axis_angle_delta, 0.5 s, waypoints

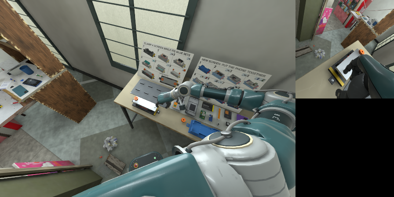R 392 -221 83, -1 0 -100, 42 91 0, 27, tips 15 18 124, 15 76 126, 6 43 74, -10 40 66, -21 39 59. Base. Head -18 57. Camera 118 -27 692, 51 -17 -84, -32 -95 0

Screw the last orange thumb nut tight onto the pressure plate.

position: -6.3 -6.9 0.1; rotation: 0.01 -0.01 1.00 34.7; gripper: 2.7; thumb: 0.0 0.0 0.0; middle: 0.0 0.0 -0.1; ring: 0.0 0.0 0.0; little: 0.0 0.0 0.0
base: 0.0 0.0 0.0
